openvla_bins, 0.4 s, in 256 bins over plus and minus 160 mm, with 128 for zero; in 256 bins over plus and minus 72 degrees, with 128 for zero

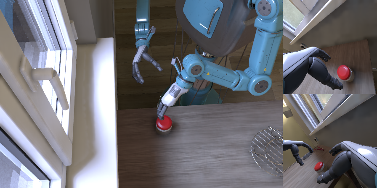R 41 -85 1357, 58 80 -12, -79 53 -30, 86, tips 15 -4 125, 21 97 125, 4 97 125. L 109 54 1260, 0 50 86, 65 -65 38, 86, tips 15 4 125, 21 -97 125, 4 -97 125. Camera 2154, 0 -51 -86

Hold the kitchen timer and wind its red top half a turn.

128 131 132 128 128 128 229 128 128 128 128 128 128 128 128 128 128 130 132 128 128 128 228 128 128 128 128 128 128 128 128 128
